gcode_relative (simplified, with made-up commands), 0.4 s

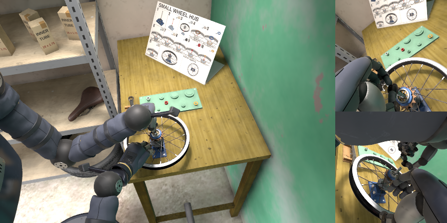R 404 165 115, 18 29 -94, 50 80 34, 40, tips 15 20 124, 21 75 125, 4 74 126, -12 75 122, -27 77 109. L 474 264 157, 9 2 -100, -8 -100 -3, 5, tips 17 -32 107, 18 -60 107, 7 -45 63, -10 -43 56, -22 -42 51. Base. Camera 475 -289 897, 6 63 -77, 98 -17 -6

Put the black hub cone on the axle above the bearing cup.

T1 G91 G1 X0.0 Y0.0 Z0.0 A0.0 B0.0 C0.0 S40.3
T2 G91 G1 X0.2 Y-1.2 Z-0.6 A0.0 B0.0 C0.0 S0.0
